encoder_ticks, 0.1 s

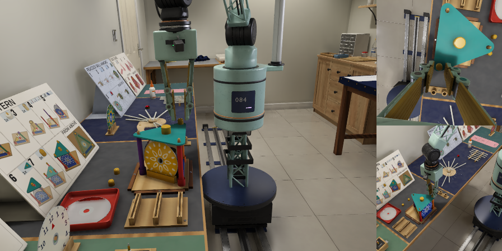R joints 24 39 103 0 38 -24, 731 -314 183, 0 0 -100, 0 -100 0, 28. Torso joints 162. Camera 1536 -278 429, -94 -1 -34, 0 100 -4
2323,2493,3222,2048,2477,1773,28,162

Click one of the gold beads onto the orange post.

2323,2489,3221,2048,2481,1773,0,162
